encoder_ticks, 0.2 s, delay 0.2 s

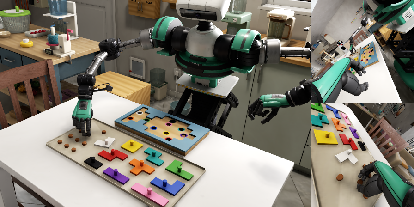R joints 73 58 -69 88 78 -47 -5, 613 -260 22, 0 0 -100, 85 53 0, 16, tips 15 32 124, 24 63 125, 7 63 125, -9 40 66, -21 39 59. L joints 87 115 -81 116 148 -75 -89, 322 365 164, 6 -28 -96, -18 94 -28, 26, tips 15 -26 124, 23 -67 125, 6 -67 125, -10 -40 67, -21 -39 60. Torso joints 174. Base. Camera 1394 571 737, -75 -47 -46, -55 84 3
2873,2712,1261,3052,2939,1508,1987,16,15,32,124,24,63,125,7,63,125,-9,40,66,-21,39,59,3033,3353,1123,3365,3728,1191,1030,26,15,-26,124,23,-67,125,6,-67,125,-10,-40,67,-21,-39,60,174,0,0,2048

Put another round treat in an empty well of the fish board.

2870,2710,1261,3049,2937,1511,1985,13,15,32,124,24,56,125,7,62,125,-10,40,65,-21,39,59,3033,3352,1123,3365,3728,1191,1030,26,15,-26,124,23,-67,125,6,-68,125,-10,-40,67,-21,-39,60,174,0,0,2048
